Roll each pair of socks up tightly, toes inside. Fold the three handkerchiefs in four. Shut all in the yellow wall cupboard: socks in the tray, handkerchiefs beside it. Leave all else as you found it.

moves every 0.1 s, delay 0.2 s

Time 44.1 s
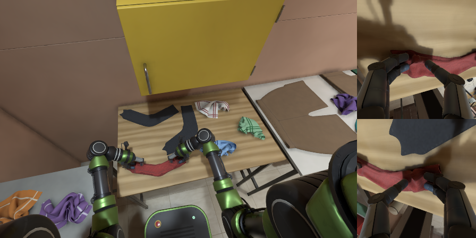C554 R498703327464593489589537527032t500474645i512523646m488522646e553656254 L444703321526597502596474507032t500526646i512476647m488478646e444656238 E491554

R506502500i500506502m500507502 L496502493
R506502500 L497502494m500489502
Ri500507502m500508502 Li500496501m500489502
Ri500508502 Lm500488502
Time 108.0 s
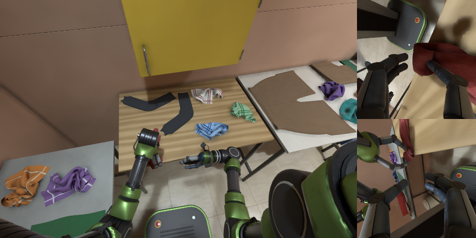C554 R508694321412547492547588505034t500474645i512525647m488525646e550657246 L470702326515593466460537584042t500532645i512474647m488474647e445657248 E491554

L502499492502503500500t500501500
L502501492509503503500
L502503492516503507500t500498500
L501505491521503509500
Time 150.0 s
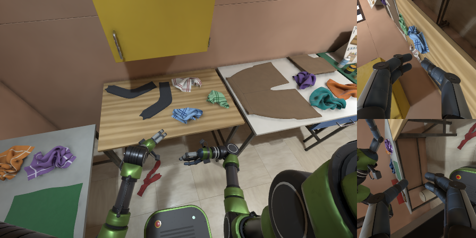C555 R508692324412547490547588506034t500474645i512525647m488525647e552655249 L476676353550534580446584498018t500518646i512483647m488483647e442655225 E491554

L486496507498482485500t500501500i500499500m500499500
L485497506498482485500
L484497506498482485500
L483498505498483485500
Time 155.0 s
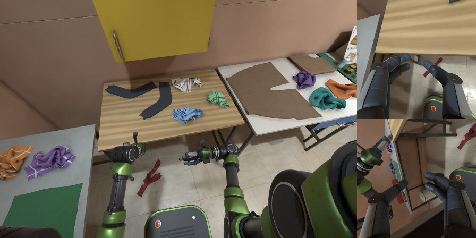C555 R508692324412547490547588506034t500474645i512525647m488525647e553655249 L436693343456575550590535527026t500522646i512479647m488479647e444655225 E491554

L502509487494483486500t500501500m500499500
L504508486494483486500
L505508486494483486500
L506507486494483486500
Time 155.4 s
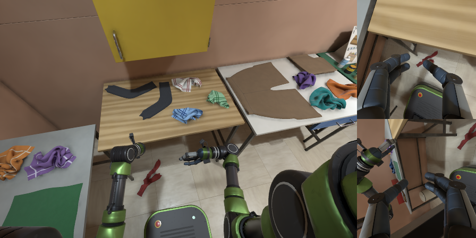C555 R508692324412547490547588506034t500474645i512525647m488525647e553655249 L437697339460585536587523543027t500522646i512479647m488479647e444655225 E491554

L507507487494483486500i500499499
L507506487494483485500
L509506488494483485500
L509505488494483486500
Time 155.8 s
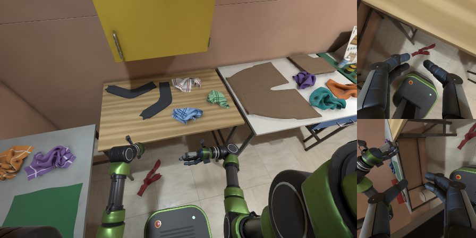C555 R508692324412547490547588506034t500474645i512525647m488525647e553655249 L439699334469592523580512558028t500523646i512478647m488478647e444655225 E491554

L510504488494483486500t500501499m500499499
L511503489493483486500
L512502489493483485500t500501500m500499500
L512502490493483486500
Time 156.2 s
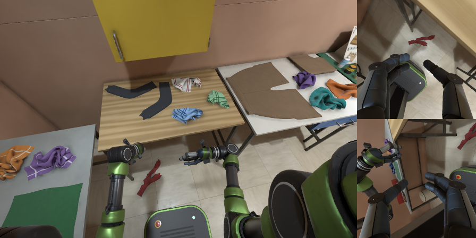C555 R508692324412547490547588506034t500474645i512525647m488525647e553655249 L442701330482598511569504572028t500523645i512478646m488478647e445655225 E491554

L512501491494484486500
L509500493496488490500
hold
hold
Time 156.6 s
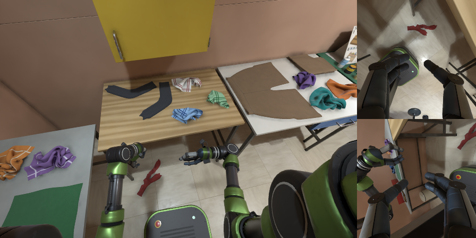C555 R508692324412547490547588506034t500474645i512525647m488525647e553655249 L447702327497600502554500584030t500524646i512478646m488477647e445655225 E491554

hold
hold
R500500499 L500501500
R500502499e500503500 L500503500e500503502
R500506499e500507500 L500506499e500507502
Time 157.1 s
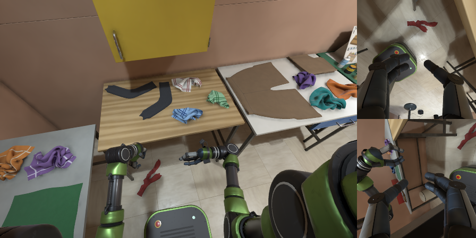C555 R508692324412547490547588506034t500474645i512525647m488525647e553655249 L448702326500600501551500586030t500524646i512478646m488477647e445655225 E491554

R500511499e500511500 L500510499e500512501
R500515499e500516500 L500514499e500516501
R500519499e500519500 L500519499e500520501
R500522499e500523500 L500523499e500524501
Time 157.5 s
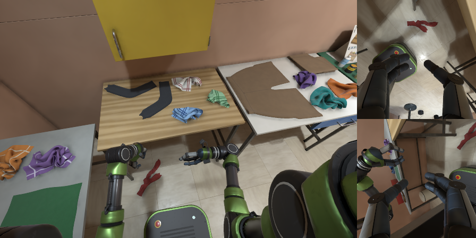C555 R508693324412547490547588506034t500474645i512525647m488525647e553655249 L448703327500600500551500586030t500524646i512478646m488477647e445655225 E491554

R500526500e500526501 L500526499e500526501
R500530500e500527501 L500530499e500527501
R500532500e500527502 L500532499e500527501
R500531499e500527502 L500531499e500527501
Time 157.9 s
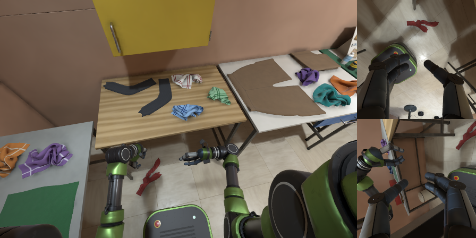C555 R507694322412547492547588505034t500474645i512525647m488525647e551655247 L448703327500600501553500585030t500524646i512478646m488477647e443654225 E491554

R500529499e500527501 L500529499e500527501
R500527499e500527500 L500527499e500527501
R500526499e500527500 L500526499e500527501
R500526499e500527500 L500526499e500527501
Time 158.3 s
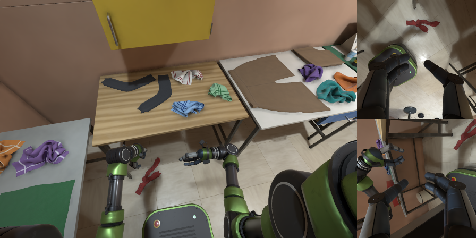C554 R506701326412547491547588505034t500474645i512525647m488525647e550660252 L446710329500600501551500586030t500524646i512478646m488477647e442660228 E491554

R500527499e500527500 L500527499e500527501
R500526499e500527500 L500526499e500527501
R500527499e500527500 L500527499e500527501
R500526499e500527500 L500526499e500527501
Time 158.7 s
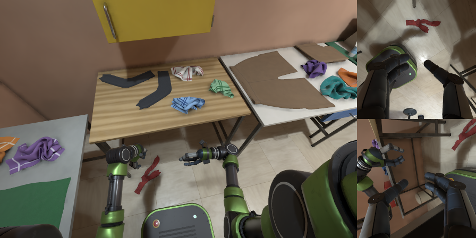C555 R509699319412547490547588505034t500474645i512525647m488525647e553659245 L449708322500600501551500586030t500524646i512478646m488477647e446658221 E491554

R500526499e500527500 L500526500e500527501
R500527500e500527500 L500527500e500527501
R500526500e500527500 L500527500e500527501
R500526500e500527500 L500526499e500527501
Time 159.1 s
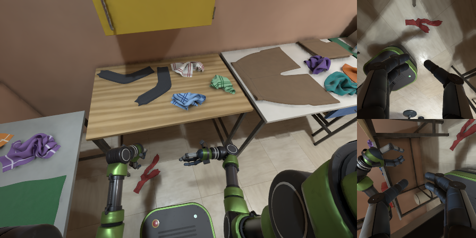C554 R505701323412547491547588505034t500474645i512525647m488525647e550661249 L445711327500600501552500585030t500524646i512478646m488477647e442660226 E491554

R500525499e500527500 L500525499e500527501
R500526499e500527500 L500525499e500527501
R500528499e500527500 L500527499e500527501
R500527499e500527500 L500528499e500527501
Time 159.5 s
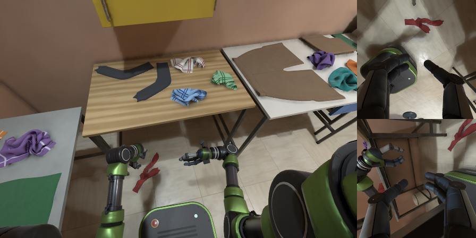C555 R505702321412547491547588505034t500474645i512525647m488525647e549662247 L445711325500600501552500585030t500524646i512478646m488477647e441661223 E491554

R500527500e500527500 L500527499e500527501
R500525500e500527500 L500526499e500527501
R500525499e500527500 L500525499e500527501
R500526499e500527500 L500527500e500527501
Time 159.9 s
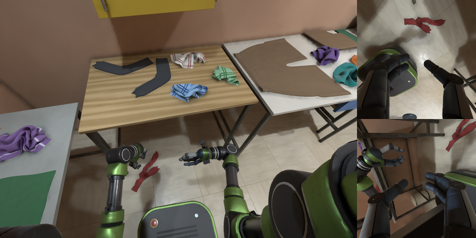C555 R507699321412547490547588506034t500474645i512525647m488525647e552658247 L447708324500600501551500586030t500524646i512478646m488477647e444658222 E491554

R500527499e500527500 L500526500e500527501
R500528500e500527501 L500527500e500527501
R500526500e500527500 L500526499e500527501
R500526499e500527500 L500526499e500527501
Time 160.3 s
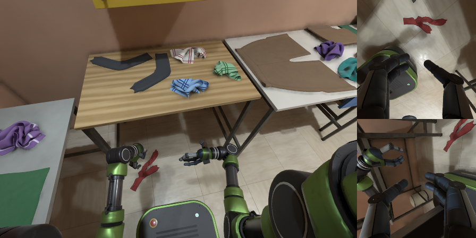C555 R506694323412547491547588505034t500474645i512525647m488525647e550654248 L446704326500600501552500585030t500524646i512478646m488477647e442653225 E491554

R500526499e500527500 L500527499e500527501
R500527499e500527500 L500527499e500527501
R500526500e500527500 L500526499e500527501
R500527500e500527500 L500526500e500527501
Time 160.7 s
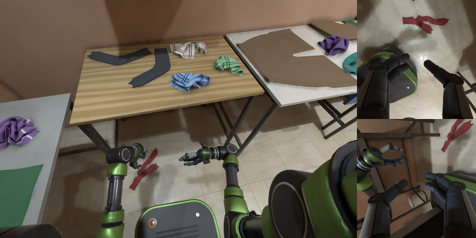C555 R505700323412547490547588506034t500474645i512525647m488525647e550660249 L445710326500600501551500586030t500524646i512478646m488477647e443659224 E491554

R500527500e500527500 L500526500e500527501
R500527499e500527500 L500527500e500527501
R500526499e500527500 L500527499e500527501
R500525499e500527500 L500526499e500527501
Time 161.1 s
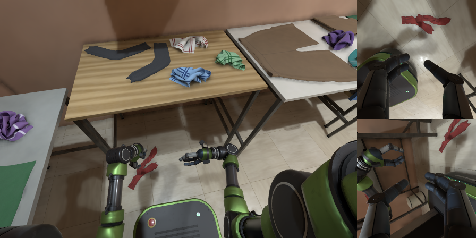C554 R510695324412547491547588505034t500474645i512525647m488525647e554654250 L450704328500600501552500586030t500524646i512478646m488477647e446654226 E491554

R500525500e500527500 L500525499e500527501
R500525500e500527500 L500525499e500527501
R500523500e500527499 L500523500e500527501
R500520499e500527498 L500520500e500527502
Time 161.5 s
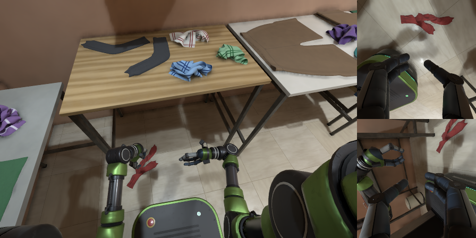C555 R509698323412547491547588505034t500474645i512525647m488525647e553658248 L449708326500600501552500585030t500524646i512478646m488477647e445657225 E491554

R500516499e500522498 L500516500e500522502
R500512499e500516499 L500512500e500516501
R500508500e500509500 L500507500500500500500e500509501
L500504499
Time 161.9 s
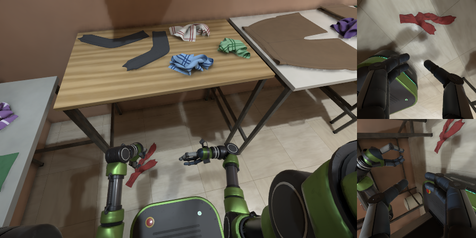C555 R507695323412547491547588505034t500474645i512525647m488525647e551657248 L447705327500600501552500585030t500524646i512478646m488477647e443657226 E491554

hold
hold
hold
L500501500
R501504499e500504500 L500504500e500504501
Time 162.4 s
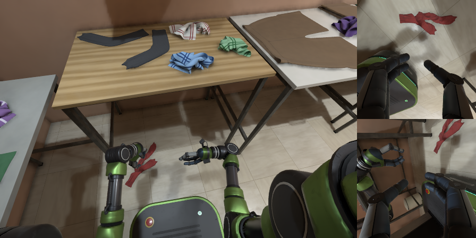C555 R505694322412547491547588505034t500474645i512525647m488525647e549657247 L445704325500600500552500586030t500524646i512478646m488477647e441657224 E491554

R500510499e500510500 L500510500e500510501
R500518499e500518500 L500517500e500518501
R500524500e500524501 L500524500e500524500
R500531500e500527502 L500531500e500527500
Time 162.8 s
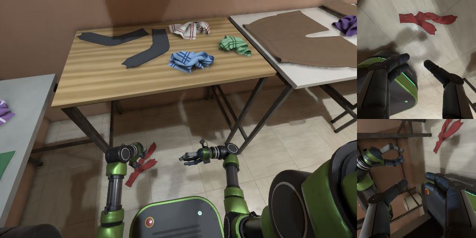C555 R505695322412547491547588505034t500474645i512525647m488525647e549657247 L445705326500600500552500586030t500524646i512478646m488477647e441657225 E491554

R500533500e500528502 L500533499e500528500
R500531499e500528501 L500531499e500528500
R500529499e500528500 L500529499e500528500
R500527499e500528500 L500528499e500528500
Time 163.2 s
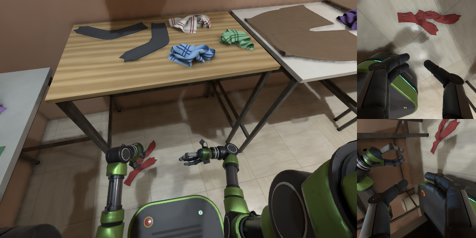C555 R509696317412547491547588505034t500474645i512525647m488525647e553656243 L449706321500600500552500586030t500524646i512478646m488477647e445656219 E491554

R500527500e500528500 L500528499e500528500
R500527500e500528500 L500528500e500528501
R500528500e500528500 L500527500e500528501
R500528500e500528500 L500527500e500528501
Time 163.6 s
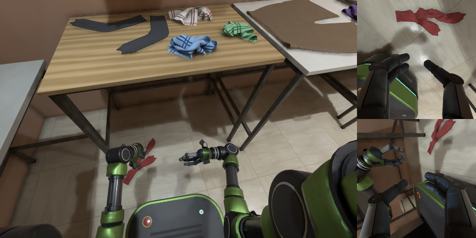C555 R510694322412547491547588505034t500474645i512525647m488525647e554654248 L450704326500600500552500585030t500524646i512478646m488477647e446653225 E491554

R500527500e500528500 L501527500e500528500
R500527500e500528500 L501527500e500528500
R500527499e500528500 L500527500e500528500
R500528499e500528500 L500527499e500528500
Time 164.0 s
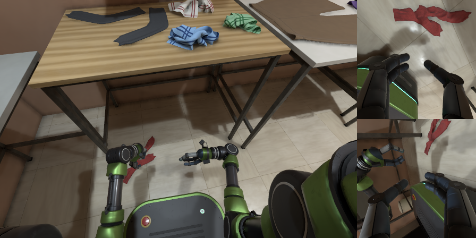C555 R509697320412547492547588505034t500474645i512525647m488525647e553657246 L449707324500600500552500585030t500524646i512478646m488477647e445657223 E491554

R500527499e500528500 L500527499e500528500
R500526500e500528500 L500526499e500528500
R500522500e500528498 L500522500e500528501
R500516500e500522498 L500516500e500522501
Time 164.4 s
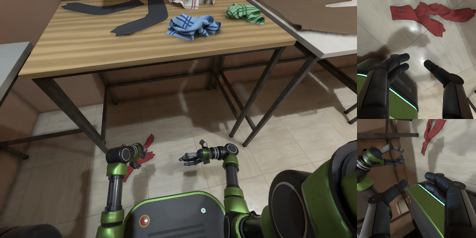C555 R508699322412547490547588506034t500474645i512525647m488525647e553659248 L448708325500600500551500586030t500524646i512478646m488477647e446658224 E491554

hold
L500503500
hold
hold
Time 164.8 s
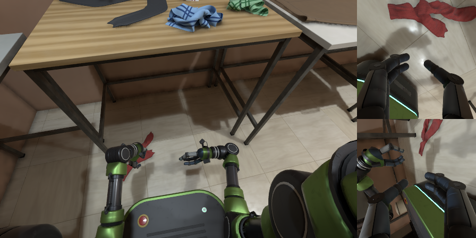C554 R508693323412547489547588506034t500474645i512525647m488525647e554656249 L448703326500600500550500586030t500524646i512478646m488477647e446655225 E491554

B504500500
B514500500
B529500500
B543500499
B554500499
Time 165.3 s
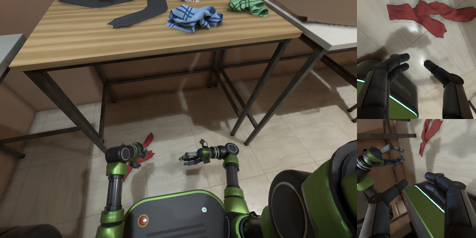C554 R508693325412547490547588506034t500474645i512525647m488525647e553656251 L448702327500600501550499586030t500524646i512478646m488477647e446655226 E491554

B559500499
B561500500
B557500500
B550500500
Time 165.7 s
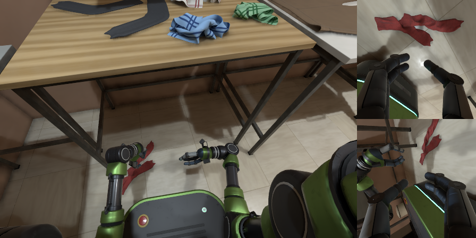C555 R506697326412547490547588506034t500474645i512525647m488525647e550660252 L446707329500600500551500586030t500524646i512478646m488477647e443660228 E491554

B539500499
B525500499
B510500500
hold
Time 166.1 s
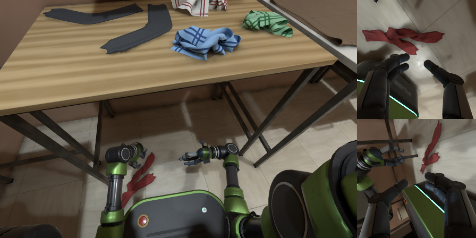C555 R507696323412547491547588505034t500474645i512525647m488525647e551658248 L447706327500600500552500586030t500524646i512478646m488477647e443658225 E491554

hold
hold
hold
hold
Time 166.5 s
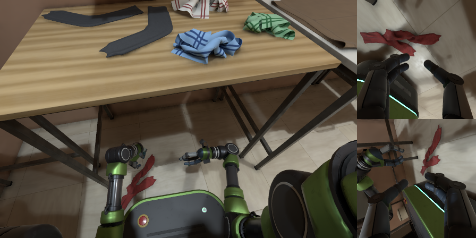C554 R509696326412547491547588506034t500474645i512525647m488525647e553659252 L449706330500600501552500586030t500524646i512478646m488477647e446658229 E491554

hold
L501510507500498500500
L502521514500497500500
L504532520500495500500
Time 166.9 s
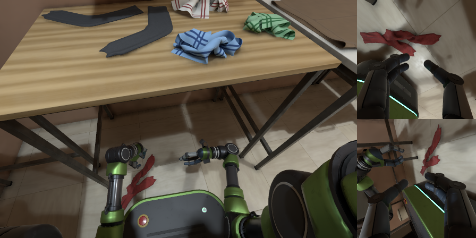C554 R509696326412547491547588505034t500474645i512525647m488525647e553659252 L449706330500600500552500586030t500524646i512478646m488477647e445658229 E491554

L504537522500494500500
L504541522500493500500
L504544522501493500500
L504546520501493500500
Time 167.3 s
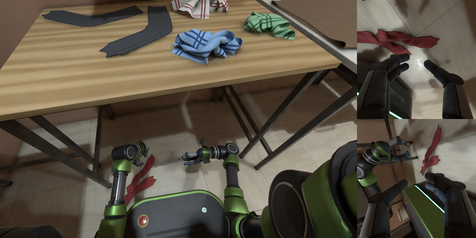C554 R509696326412547491547588505034t500474645i512525647m488525647e553659252 L450716336500600500547500588030t500524646i512478646m488477647e445659233 E491554

L504548519501493500500
L503548517501494500500
L503548515500495500500
L503547512
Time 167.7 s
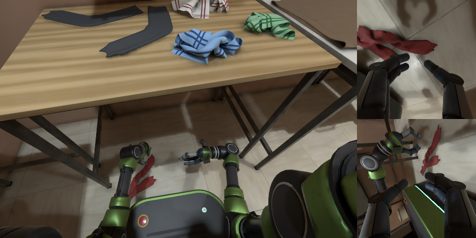C554 R509696326412547491547588505034t500474645i512525647m488525647e553659252 L451732343500600500539500592030t500524646i512478646m488477647e445659241 E491554

L503545510
L502543507501499500500
L501538504
L500526501
